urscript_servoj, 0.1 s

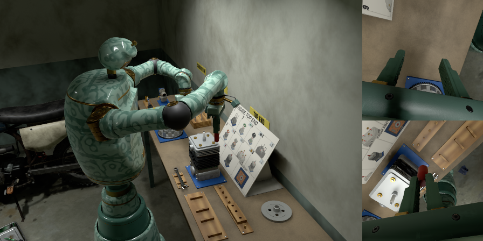R joints 113 29 -95 93 -112 113 47, 486 -120 321, 0 -1 -100, -33 -94 1, 11. L joints 84 71 -81 131 -121 95 136, 370 251 207, 7 -20 -98, -97 -26 -1, 56. Torso joints 352. Base. Camera 380 -1330 976, -3 89 -45, 100 0 -6
servoj([1.9714, 0.4999, -1.6615, 1.6308, -1.9595, 1.9687, 0.8152]) # right
rq_move(229) # right
servoj([1.4675, 1.2339, -1.4102, 2.2895, -2.1076, 1.6558, 2.3801]) # left
rq_move(126) # left
set_torso([0.352])
set_base([0.000, 0.000, 0.0000])

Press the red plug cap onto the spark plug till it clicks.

servoj([1.9452, 0.3752, -1.6204, 1.6345, -1.9587, 1.9578, 0.9538]) # right
rq_move(255) # right
servoj([1.4671, 1.2346, -1.4100, 2.2895, -2.1069, 1.6546, 2.3800]) # left
set_base([0.000, 0.000, 0.0001])
